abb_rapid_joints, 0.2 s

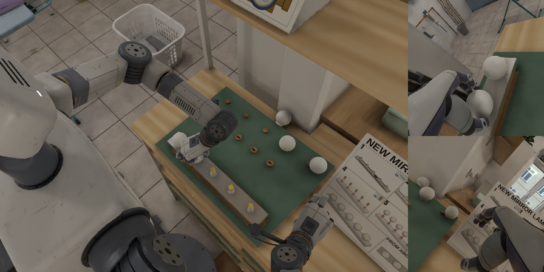R joints 23 79 -71 122 -37 -38 109, 460 -306 133, 45 8 -89, 88 14 46, 74, tips 15 3 124, 24 92 125, 7 93 125, -10 40 66, -21 39 60. L joints 65 17 -101 91 88 -102 -140, 366 89 75, 0 0 -100, 78 -63 0, 49, tips 15 -13 125, 24 -79 125, 5 -75 125, -10 -43 56, -22 -42 51. Torso joints 872. Base. Camera 135 -373 1022, 27 45 -85, 74 -67 -12
T_ROB_R: MoveAbsJ [23.3,78.6,-71.5,122.1,-36.6,-37.9,109.2], vmax, fine, tool0;
T_ROB_R: g_MoveTo 73.8;
T_ROB_R: Set_thumb [15.2,3.4,124.4];
T_ROB_R: Set_index [23.7,91.8,125.2];
T_ROB_R: Set_middle [6.5,92.5,125.0];
T_ROB_R: Set_ring [-10.4,40.3,66.0];
T_ROB_R: Set_little [-21.4,38.7,60.2];
T_ROB_L: MoveAbsJ [65.0,17.5,-100.8,91.4,88.4,-102.1,-139.9], vmax, fine, tool0;
T_ROB_L: g_MoveTo 49.1;
T_ROB_L: Set_thumb [15.2,-12.6,124.6];
T_ROB_L: Set_index [24.4,-78.6,125.5];
T_ROB_L: Set_middle [5.3,-74.9,124.8];
T_ROB_L: Set_ring [-9.7,-43.0,56.1];
T_ROB_L: Set_little [-21.5,-41.7,51.3];
Set_torso [871.6];
Set_base [0.0,0.0,0.0];

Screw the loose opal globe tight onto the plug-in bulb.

T_ROB_R: MoveAbsJ [27.0,69.5,-71.8,122.3,-26.1,-46.2,97.6], vmax, fine, tool0;
T_ROB_R: g_MoveTo 71.5;
T_ROB_R: Set_thumb [15.5,3.7,124.0];
T_ROB_R: Set_index [23.7,89.7,125.2];
T_ROB_R: Set_middle [6.6,89.5,125.0];
T_ROB_R: Set_ring [-10.4,40.4,66.0];
T_ROB_R: Set_little [-20.4,38.8,60.3];
T_ROB_L: MoveAbsJ [65.8,17.4,-101.6,91.9,89.0,-101.7,-139.9], vmax, fine, tool0;
T_ROB_L: g_MoveTo 69.5;
T_ROB_L: Set_thumb [15.2,0.4,123.6];
T_ROB_L: Set_index [24.4,-92.6,125.5];
T_ROB_L: Set_middle [6.3,-90.9,124.8];
T_ROB_L: Set_ring [-9.7,-40.0,59.1];
T_ROB_L: Set_little [-21.8,-41.6,51.6];
Set_base [0.0,0.1,0.0];
